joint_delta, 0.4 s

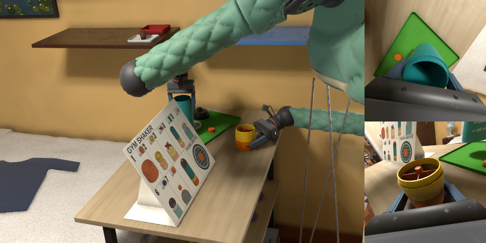R joints -4 6 -23 90 79 -62 92, 550 102 28, 8 96 -28, 100 -8 0, 85. L joints 51 43 -71 90 61 -80 6, 783 269 146, 1 1 -100, 63 78 1, 85. Torso joints 945. Base. Camera -829 1044 889, 82 -39 -41, -46 -88 -9

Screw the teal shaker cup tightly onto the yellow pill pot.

R501501499500496500504490 L458507543598471444870490 B500500500
